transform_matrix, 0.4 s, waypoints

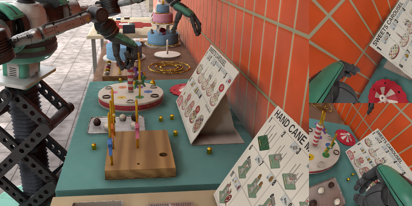R 493 -162 216, 0 0 -100, 67 74 0, 4, tips 15 37 125, 23 56 126, 6 56 125, -10 40 66, -22 39 60. L 656 297 260, -1 0 -100, -98 20 1, 96, tips 15 12 123, 21 -106 124, 4 -106 125, -13 -107 122, -28 -104 102. Base. Camera 858 -1389 573, -19 91 -37, 98 20 -1
right matrix: -0.745 0.667 0.004 0.493 0.667 0.745 0.002 -0.162 -0.002 0.004 -1.000 0.216; gripper: 0.004; thumb: 0.015 0.037 0.125; index: 0.023 0.056 0.126; middle: 0.006 0.056 0.125; ring: -0.010 0.040 0.066; little: -0.022 0.039 0.060
left matrix: -0.200 -0.980 -0.005 0.656 -0.980 0.200 0.001 0.297 0.001 0.005 -1.000 0.260; gripper: 0.096; thumb: 0.015 0.012 0.123; index: 0.021 -0.106 0.124; middle: 0.004 -0.106 0.125; ring: -0.013 -0.107 0.122; little: -0.028 -0.104 0.102
base: 0.000 0.000 0.000

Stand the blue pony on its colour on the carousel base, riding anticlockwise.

right matrix: -0.375 0.927 0.000 0.497 0.927 0.375 0.000 -0.235 0.000 0.000 -1.000 0.214; thumb: 0.015 0.037 0.124; index: 0.024 0.056 0.126; middle: 0.006 0.057 0.125; little: -0.021 0.039 0.059
left matrix: -0.200 -0.980 -0.005 0.656 -0.980 0.200 0.001 0.297 0.000 0.005 -1.000 0.260
